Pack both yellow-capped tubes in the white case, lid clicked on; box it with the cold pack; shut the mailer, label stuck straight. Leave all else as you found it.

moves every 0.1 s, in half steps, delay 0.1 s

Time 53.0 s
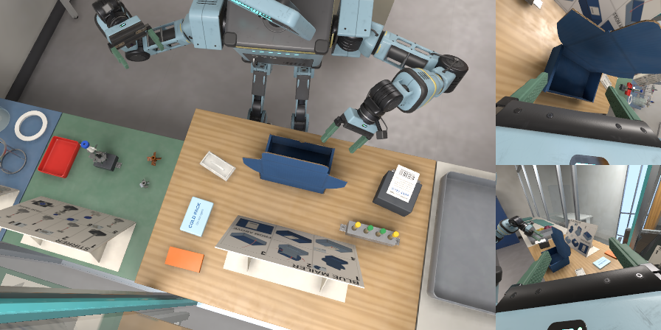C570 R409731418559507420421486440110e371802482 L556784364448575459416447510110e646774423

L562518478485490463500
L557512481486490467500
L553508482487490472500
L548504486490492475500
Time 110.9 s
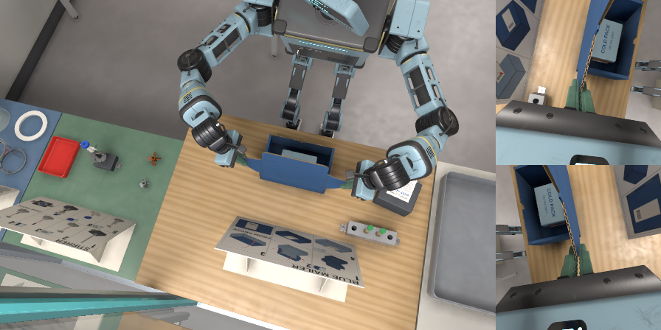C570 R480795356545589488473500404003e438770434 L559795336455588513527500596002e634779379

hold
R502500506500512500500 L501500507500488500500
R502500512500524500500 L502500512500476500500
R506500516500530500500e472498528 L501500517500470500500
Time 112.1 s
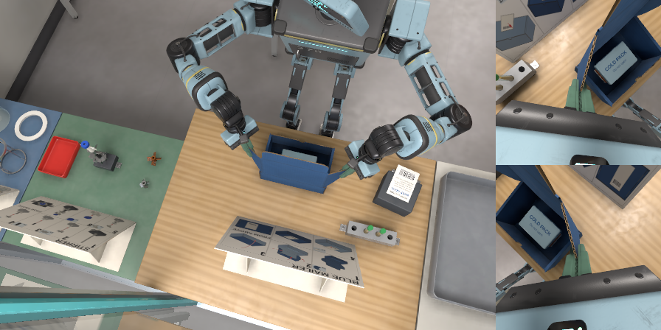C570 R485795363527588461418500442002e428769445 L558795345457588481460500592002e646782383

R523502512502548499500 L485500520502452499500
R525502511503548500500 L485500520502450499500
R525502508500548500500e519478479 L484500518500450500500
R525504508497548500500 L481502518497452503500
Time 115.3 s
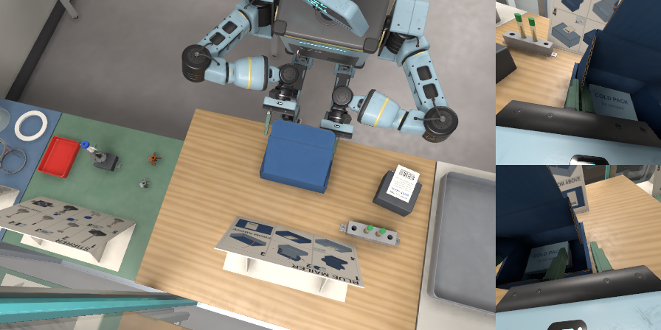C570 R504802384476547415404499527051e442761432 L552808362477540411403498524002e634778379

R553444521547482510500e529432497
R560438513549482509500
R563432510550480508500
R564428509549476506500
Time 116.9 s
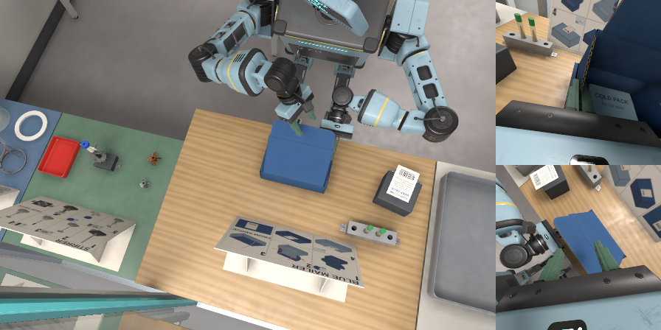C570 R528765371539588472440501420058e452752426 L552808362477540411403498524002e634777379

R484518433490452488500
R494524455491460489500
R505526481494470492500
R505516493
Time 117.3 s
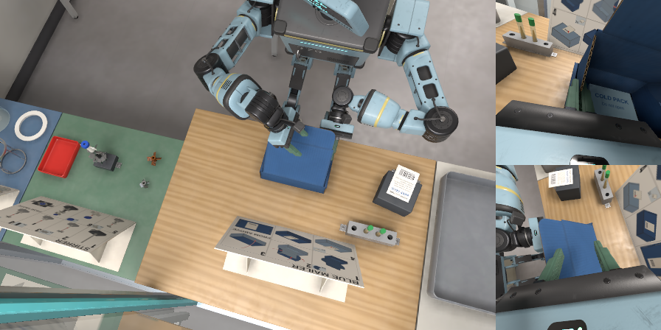C570 R526769359554583483469501405058e455761423 L552808362477540411403498524002e634777379

R502506499499496498500
hold
R500500500
R501500502
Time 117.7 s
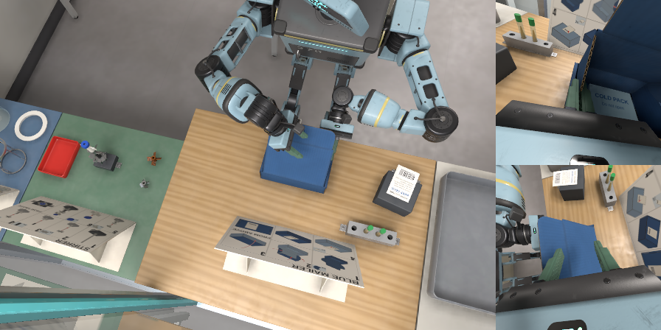C570 R526771359556582485473500404058e456763422 L552808362477540411403498524002e634777379

R503506510
R505514519
R507516521
R507514521
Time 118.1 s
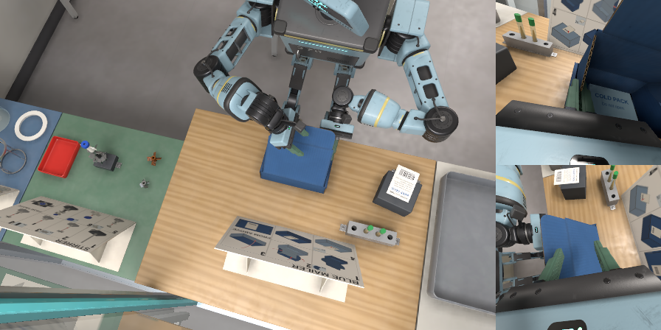C570 R527772362555582485473500404058e455764423 L552808362477540411403498524002e634777379

R506516523
R506520523
R504520520
R504522517501500502500e488506507
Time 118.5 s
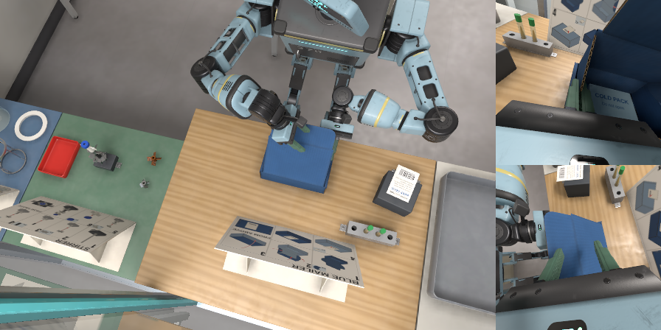C570 R528776366555582484473500404058e452767424 L552808362477539411403498524002e634778379

R503524516
R503528513
R503534510
R501536507 L499498498
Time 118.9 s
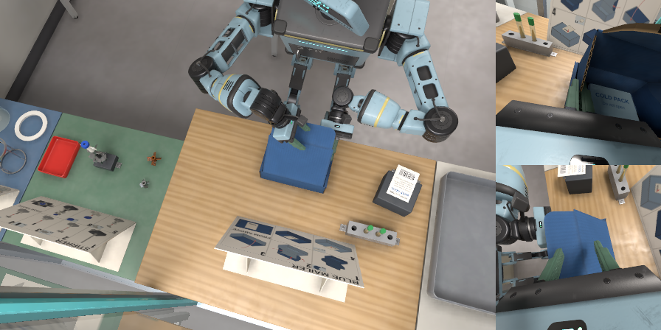C570 R529780369555582484472500404058e449769426 L551808362477539411403498525002e634778379

R500536503
R499534498
R498532494
R498532491501498502497
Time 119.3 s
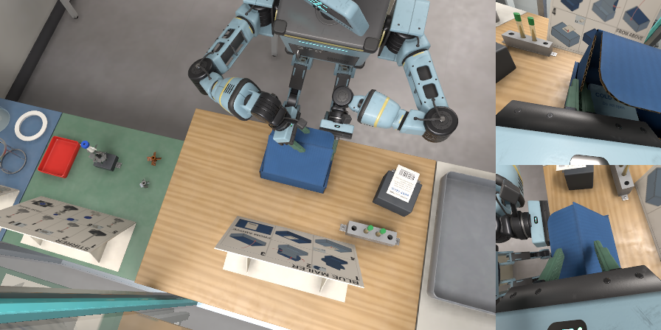C570 R529786369555582484473500404058e448773427 L551808362477540411403498524002e634778379

R498530491
R497526490498500501492
R497522490494500502500
R495522488491500505490
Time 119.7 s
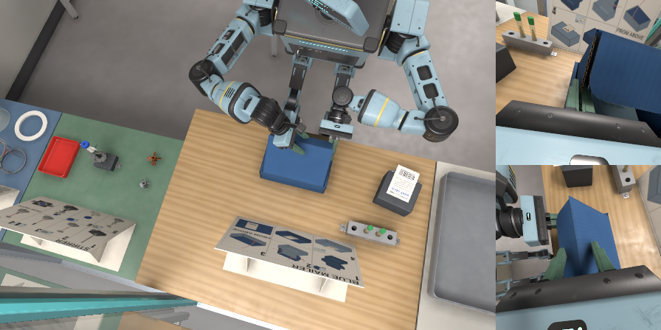C570 R529790368556582484473499404048e448775427 L551808362477540412403498524002e634777379

R497520487484502506500
R497518490478502508490
R497514490476500509490
R496512493481500508494
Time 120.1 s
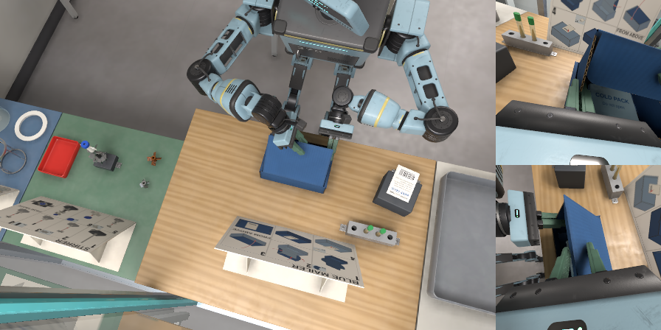C570 R528791366552580472473484405030e446776428 L551808362477540411403498524002e634778379

R498512494488500505500
hold
hold
R499510498504500502504 L500500500500500500525
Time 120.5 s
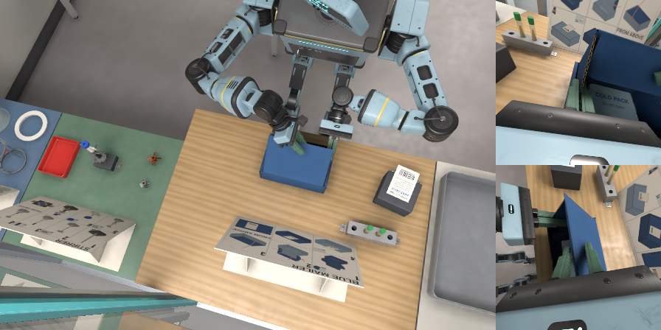C570 R528792365550579465474476407026e444776429 L551808362477541412403498524002e634778379

L500498503
L506490523e487472497
R500508500498500501500 L511478545503500497521e484444493
R502518509490502503500 L514458543513506487500e496412501
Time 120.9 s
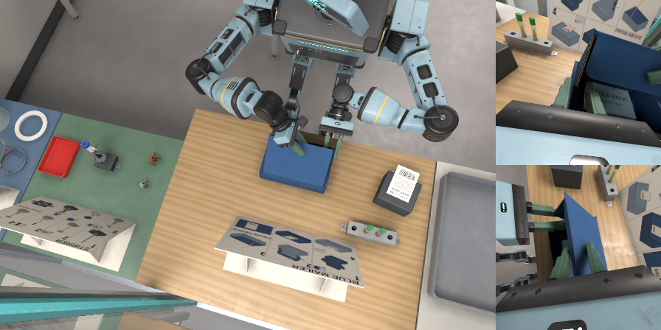C570 R528792365550580466474477406031e445776429 L552806366477541412403498525034e633775379

R504528517479502507500 L516444529525510474500e520404509
R505536522474500509500e489510512 L520426502532514466500e545410523
R505540522474500509504e478518521 L522414477535518464500e557422531
R505538519481500505500 L527406460534522462500e556434534
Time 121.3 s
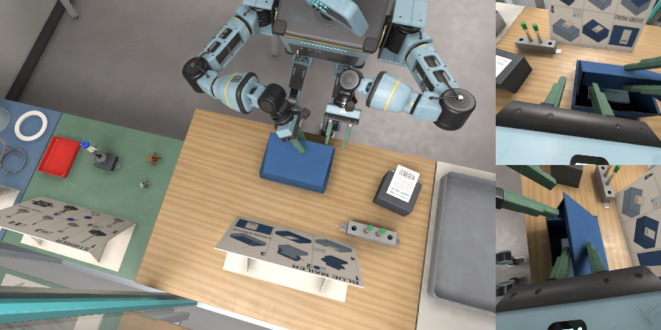C570 R529797369546575453475460412032e441778432 L556793369480560423407512534046e637756381

R503532513490500503504 L532406451529526460500
R502532509494500502500 L544418440524530460500
R501532507496500501500 L559430433517534460500
R501530504497500503500 L579462432505540465500
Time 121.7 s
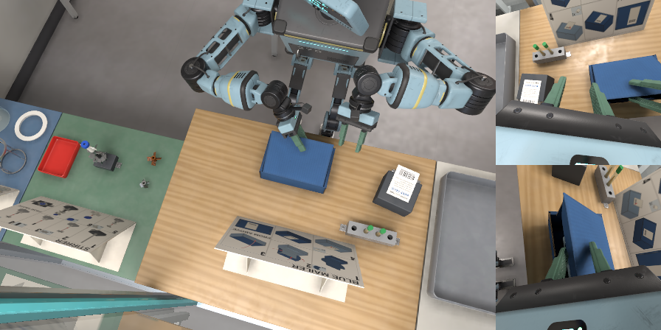C570 R530803372545571446476452416041e439783435 L565773358488579440422530555046e647745387

R501524504501500502506 L593492437493546469500
R503510513516500497500 L601522446484546477500e601548547
R506496523533500493507 L599542460476546483500e609558563
R506492523544500490500 L599556476471546487500e615568584
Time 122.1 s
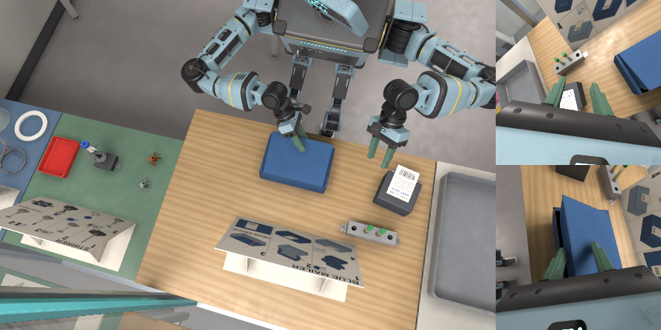C570 R531806375546574451476458413054e438785436 L585773345484578440452547574046e663750395

R506494516545500489507 L596562491471546490500
R505500512542500489500 L593566506471546490500
R503502510538500490500 L591564519468546490500
R503510510528500493500 L585560534468544490500
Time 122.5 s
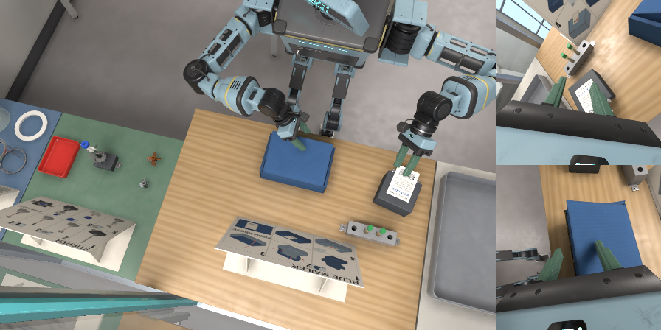C570 R532805378553581476473489404062e441783433 L605787344467566432482566573046e687765416

R502516509516500497500 L578554545470544489500
R501520507507500499500 L562548547473540489500e533528625
R501522504503500500503 L550544545474536488500e518520604
R501522504 L529540533477532488500e509514570
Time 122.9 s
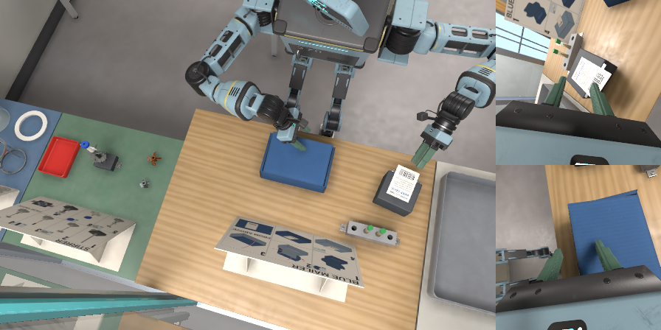C570 R532808380555582484473500404062e442785432 L621799353450554432509581558046e698774446

R500520503 L510534512480526491500
R498522501 L499528498486518493500
R500522500 L496514495
R500518500 L496504498499502498500
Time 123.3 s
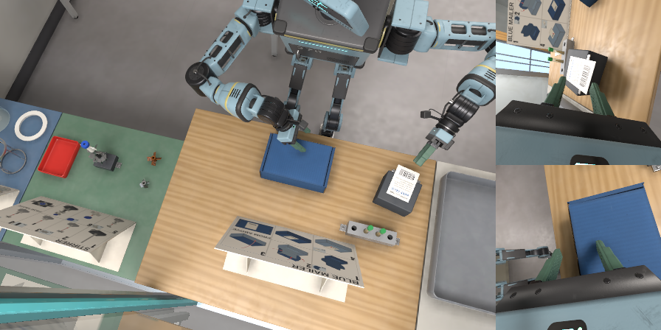C570 R532812380555582484473500404065e442787433 L623805356442549435523587544046e699775456

hold
hold
hold
R497482500502500499495 L495510497
R490462500500502500500 L491520492
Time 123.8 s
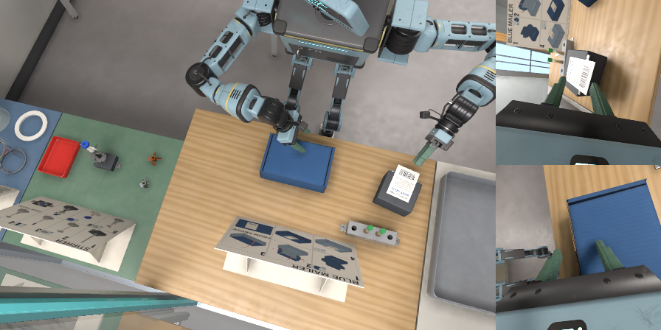C570 R532813380555582484473499404065e442788433 L623806356442549435524587544046e699775455

R465450505497510503500 L486522486501502502500
R437454515497518503500 L483518483
R411466521496522501500 L483516483500500500500
R399480526494522502500e431482577 L486512486500498500460
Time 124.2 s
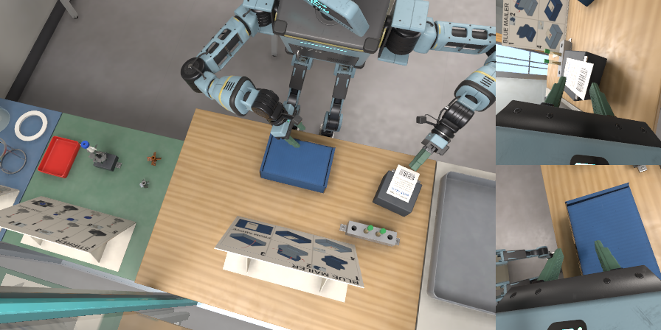C570 R525804382553582479466498406060e437783437 L620810353441549436523586544046e699775450

R395484527497520503500 L491506492500500500460
R395482527498518501500 L497502497500500500460
R397478525500514500500 L498498494500500500472
R397476523500512500500
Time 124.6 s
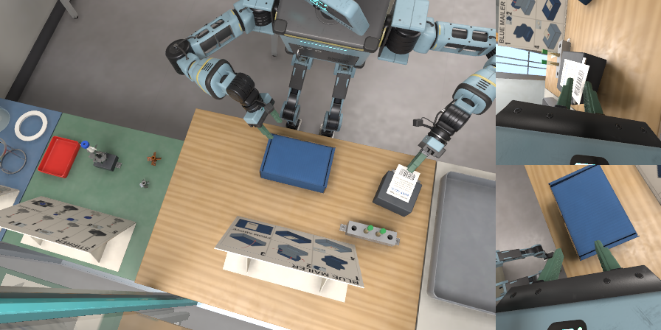C570 R502800388548582468452494413060e423780455 L618812352442549436523586545013e698774448

R397476523500508497500
R398476524502506496500
R397476525502506496500 L499506496500500500500
R397478525502506496500
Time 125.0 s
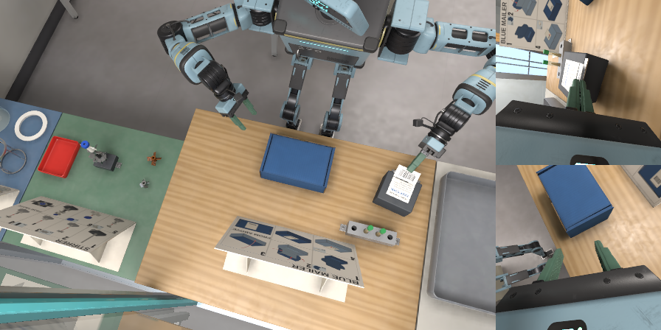C570 R480794394547581465445496416060e415778474 L618811352442549435523586544000e698774447

R401480524502506496500e487482570
R410484522502504496500
R430488519502504496500
R453494512502504496500
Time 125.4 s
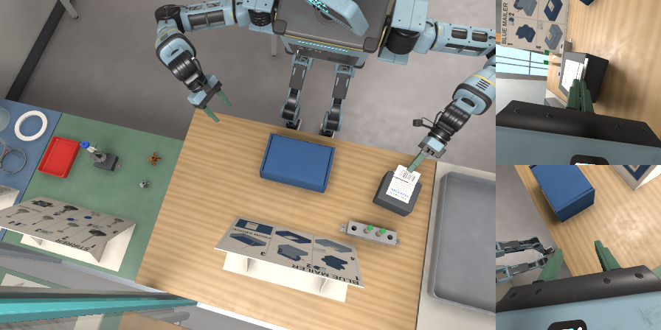C570 R458789401548580464442498419060e412774489 L618811352441548435523587544000e698774447

R478496505
hold
R500500497
hold
hold
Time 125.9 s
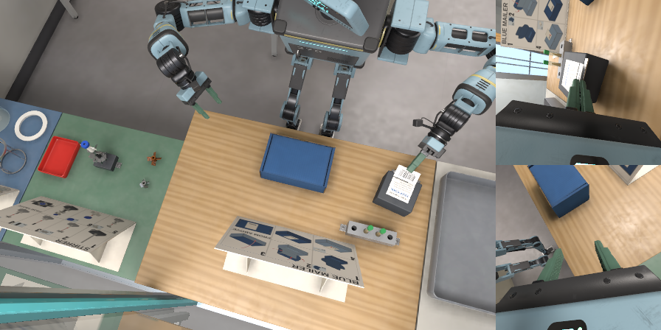C570 R452788403549579463441500420060e412774493 L618811352441548435523587544000e698774447

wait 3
R500502497
hold
hold
R500500497
hold
L500502497
L498486494
L497468490
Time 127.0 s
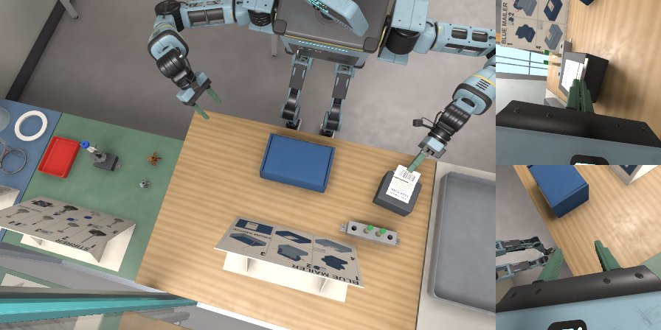C570 R452788402549579463441500420060e412774492 L618811352442549435523586544000e698774447

L495454488
L494452489
L494452489
L492454491
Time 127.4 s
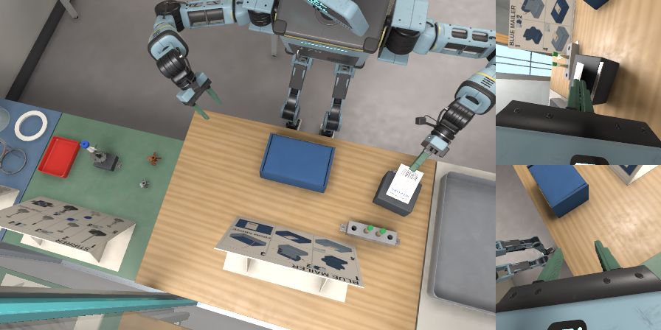C570 R452788402549579463441500420060e412774492 L617801349442549435523586545000e698774445

L476458493502498499500
L453462497506496498500
L420474501509496498500
L394488504510494497500
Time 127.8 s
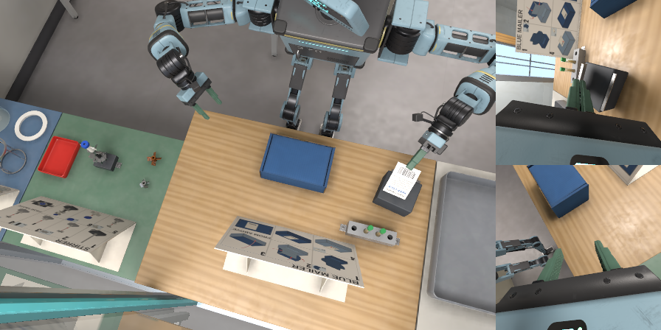C570 R452788402549579463441500420060e412774492 L609792348444552436523585548000e697772439

L383498506510494497500
L383504506509494498500e441474388
L384506510507494499500e428470391
L385506514506496498500e418472397
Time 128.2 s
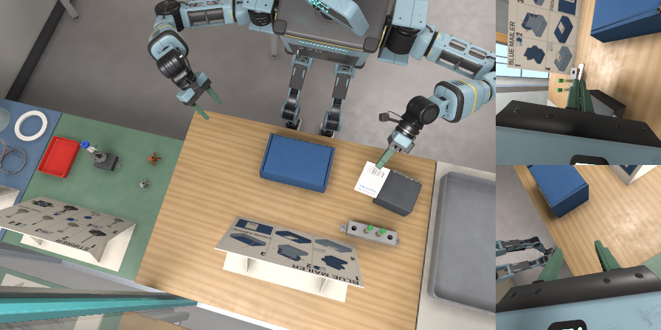C570 R452788402549579463441500420060e412774492 L584792349448557437523581554000e687768416

L384508523506496498500e409476402
L386506529503494500500
L388504537500494500500
L392500545497494500500
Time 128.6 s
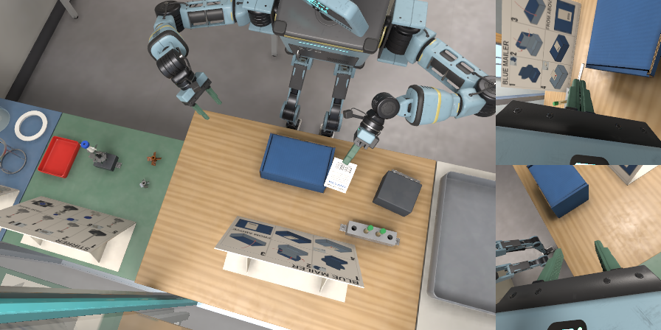C570 R452788402549579464441500420060e412774492 L559794355451560437522579558000e667763395

L393496546493492501500e370480439
L394496548493492501500e364476451
L396496547493492501500
L405502545491492502500
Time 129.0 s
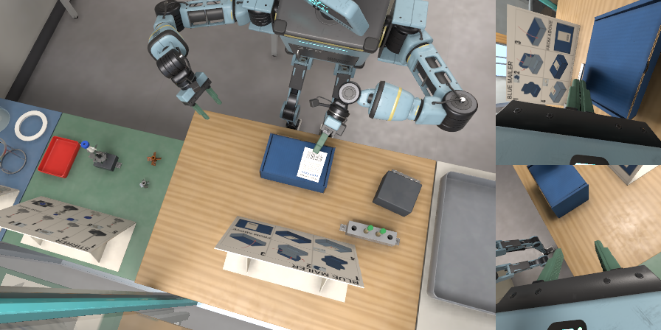C570 R452788402549579464441500420060e412774492 L536793365454557431518582555000e639759381

L427508534491492502500
L454512522494494502500
L479508512
L495504504
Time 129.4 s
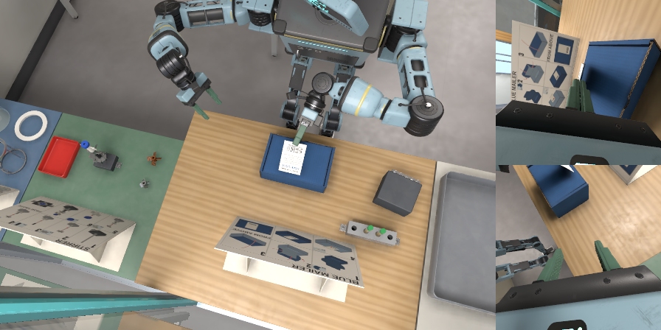C570 R452789402549579464441500420060e412774492 L522794372457552426514585551000e615759378

L500502500500500500500
hold
L500502500
L502510499
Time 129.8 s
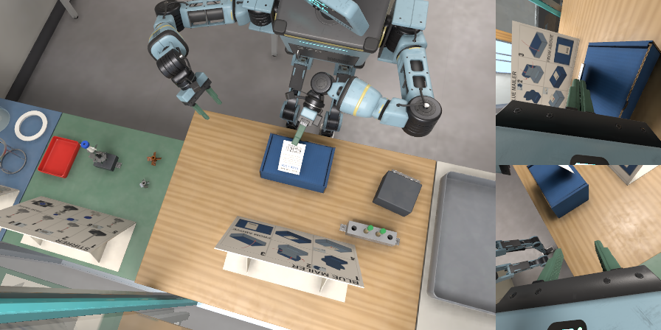C570 R452788402549579463441500420060e412774492 L521794372457552426514585551000e614759378

L503518497
L504520502e500502500
L504520507e497502500
L503520513
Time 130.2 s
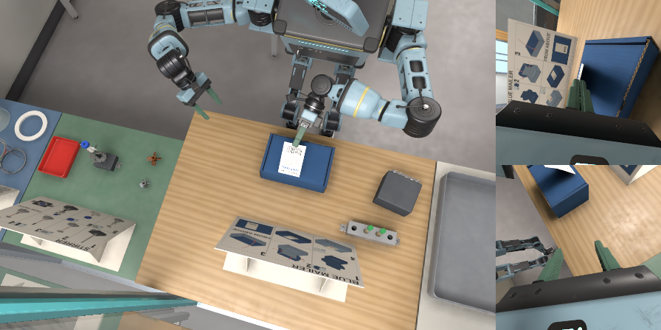C570 R452789402549579464441500420060e412774492 L522798372457552426514585551000e614761377

L504524515
L504524515
L503526513
L503526510
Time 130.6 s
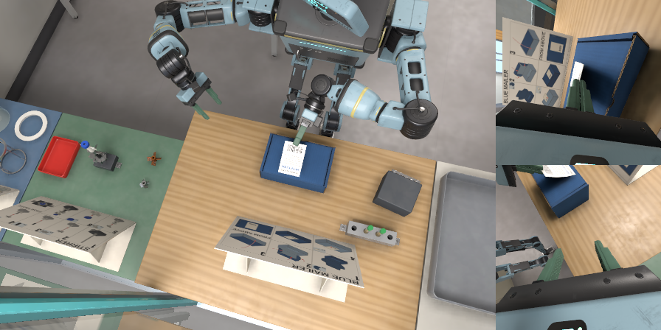C570 R452788402549579463441500420060e412774492 L523803375457552426514585551000e613763377

L504526507
L502524506
L502522506500500497516
L501512504
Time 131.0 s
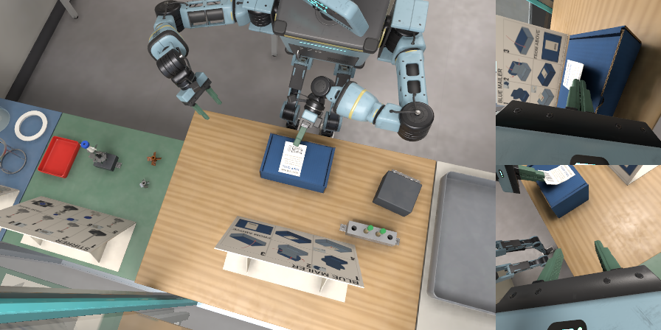C570 R452788402549579464441500420060e412774492 L524809377457552426514585551001e612767377

L498502501500500500500
L500500500
L501500502
L503498513
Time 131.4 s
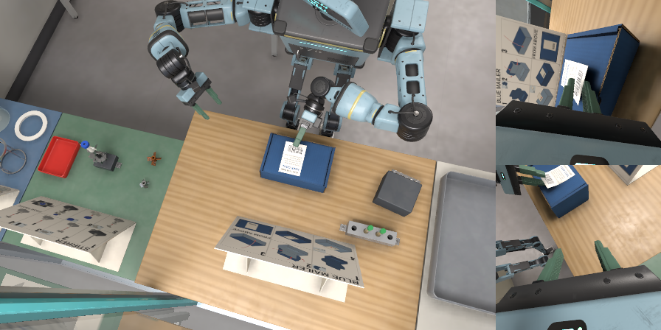C570 R452788402549579463441500420060e412774492 L524810377457552426515585551016e612768377

L506494526
L509490534
L511486535
L509484529e483480504
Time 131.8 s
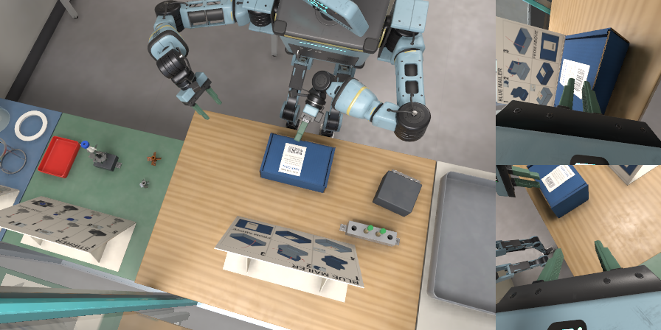C570 R452788402549579464441500420060e412774492 L525808383457552426515585551016e610767377

L505486522e485472504
L502492512e494482502
hold
hold
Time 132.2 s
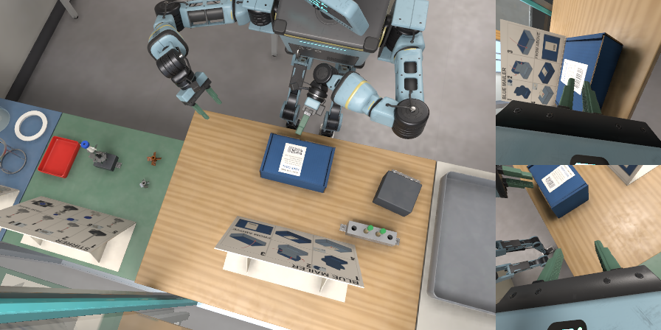C570 R452788402549579463441500420060e412774492 L526806387457552426515585551016e608763377

hold
L500486500504500499500
L498476494510500497500
L490480459515500496500
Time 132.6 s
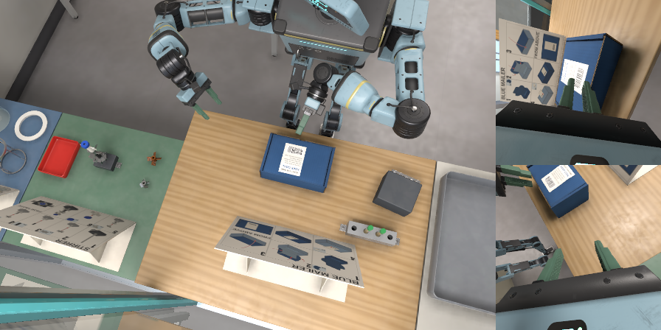C570 R452788402549579464441500420060e412774492 L526804387458554427515583553016e608763377

L479490421519500495484
L475504397526500494500
L472518394532500492500
L475532409529500491500
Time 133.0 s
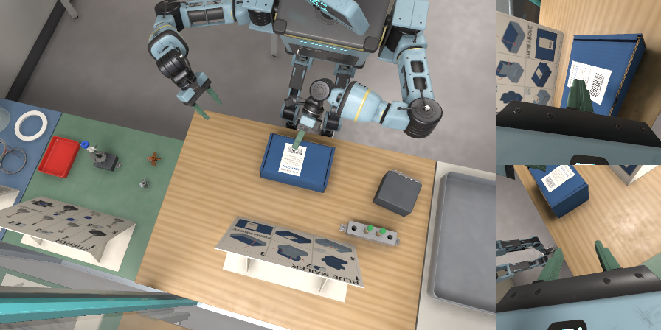C570 R452788402549579463441500420060e412774492 L522803369461568438519572567000e615762377

L481540433522502495500
L490538462513502497500
L497528484504500499500e499510498
L499522498e502504499
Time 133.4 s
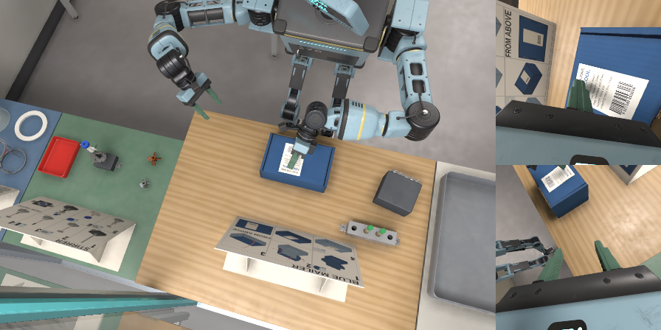C570 R452788402549579464441500420060e412774492 L518811357464578448522561576000e615766377

L500518500
L500512500
L500510500
L500500500
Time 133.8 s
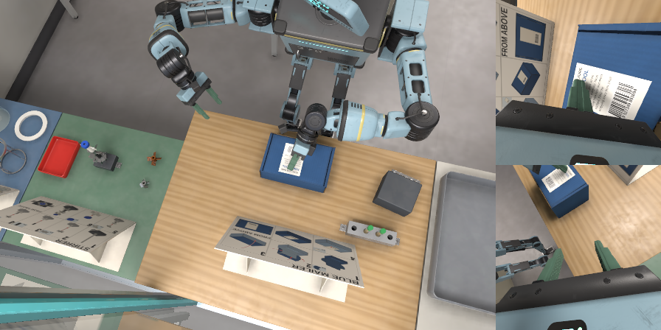C570 R452788402549579463441500420060e412774492 L518813356464577448521562576000e615767377

L501492504
L507490531
L513496554
L513508544
